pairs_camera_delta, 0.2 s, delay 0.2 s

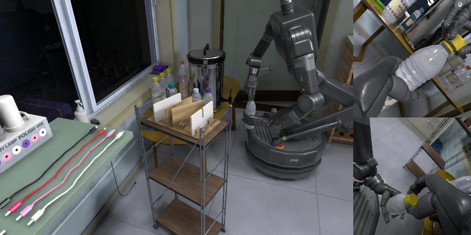R 483 -131 1602, 7 86 51, -41 49 -77, 23, tips 14 29 124, 23 65 125, 6 68 125, -10 43 56, -22 42 51. L 483 -38 1700, -17 -48 86, 98 -13 13, 25, tips 16 -20 125, 23 -73 127, 6 -48 117, -12 -52 117, -28 -89 109. Base. Camera 1278, -6 -86 -51

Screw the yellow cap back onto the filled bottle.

R: position x=+1 y=+0 z=+0 rotation rx=+2.5 ry=+35.2 rz=+21.3 grip=-15 thumb thumb_x=+1 thumb_y=+19 thumb_z=-6 index index_x=-1 index_y=-5 index_z=-1 middle middle_x=+0 middle_y=-12 middle_z=-4 ring ring_x=+0 ring_y=-1 ring_z=+0 little little_x=+0 little_y=+0 little_z=+0 | L: position x=-10 y=+2 z=-3 rotation rx=-1.7 ry=-15.5 rz=-9.0 grip=-15 thumb thumb_x=+0 thumb_y=-7 thumb_z=+0 index index_x=+0 index_y=+2 index_z=+0 middle middle_x=-1 middle_y=+3 middle_z=-3 ring ring_x=+0 ring_y=+2 ring_z=-1 little little_x=+0 little_y=+0 little_z=+0 | base forward=+0 left=+0 turn_left=+0.0
